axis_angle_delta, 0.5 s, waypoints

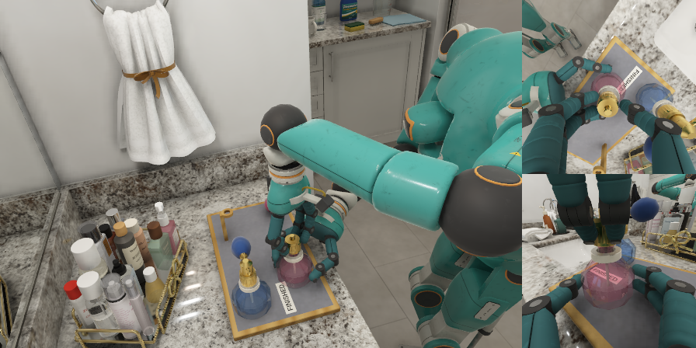R 430 317 41, 45 88 -16, 89 -45 0, 66, tips 0 -43 145, 12 40 147, -12 40 146. L 432 324 113, 1 0 -100, 52 85 0, 29, tips 0 24 146, 12 -22 146, -12 -22 147. Base. Camera 352 873 633, 18 -81 -55, -98 -15 -10

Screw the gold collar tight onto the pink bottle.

right position: 0.0 0.0 0.0; rotation: 0.34 -0.30 0.89 0.2; gripper: 5.1; thumb: 0.0 1.7 -0.2; index: 0.0 -1.3 -0.2; middle: 0.0 -1.4 -0.2
left position: -0.2 -0.1 0.0; rotation: 0.00 0.00 1.00 60.5; gripper: 2.8; thumb: 0.0 -0.1 0.0; index: 0.0 0.0 0.0; middle: 0.0 0.0 0.0
base: 0.0 0.0 0.0
